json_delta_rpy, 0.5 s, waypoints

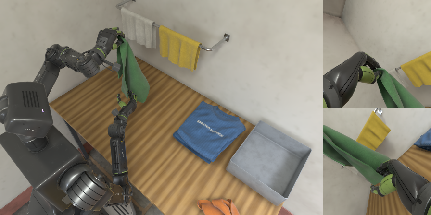R 482 112 1078, 41 91 2, 91 -41 1, 39, tips 15 20 125, 21 74 125, 4 74 125, -12 76 121, -28 77 109. L 523 119 1382, 79 29 -53, -50 -18 -85, 0, tips 16 -45 121, 21 -61 126, 3 -59 125, -12 -53 121, -27 -55 110. Base. Camera 11 -575 1924, 48 43 -76, 67 -75 0

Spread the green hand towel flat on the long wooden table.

{"right": {"position": {"x": 0.0, "y": -0.5, "z": 0.2}, "grip": 0.40, "thumb": {"thumb_x": 0.0, "thumb_y": 1.0, "thumb_z": 0.0}, "index": {"index_x": 0.0, "index_y": -1.0, "index_z": 0.0}, "middle": {"middle_x": 0.0, "middle_y": -1.0, "middle_z": 0.0}, "ring": {"ring_x": 0.0, "ring_y": 0.3, "ring_z": 0.0}, "little": {"little_x": 0.1, "little_y": 0.5, "little_z": -0.1}}, "left": {"position": {"x": -0.1, "y": 0.1, "z": 0.2}, "thumb": {"thumb_x": 3.3, "thumb_y": -26.3, "thumb_z": -14.6}, "index": {"index_x": -1.6, "index_y": 22.8, "index_z": -9.6}, "middle": {"middle_x": 1.3, "middle_y": 10.0, "middle_z": -4.8}, "ring": {"ring_x": 0.0, "ring_y": -0.7, "ring_z": -0.1}, "little": {"little_x": 0.1, "little_y": 0.0, "little_z": 0.0}}, "base": {"forward": 0.0, "left": 0.1, "turn_left": 0.0}}
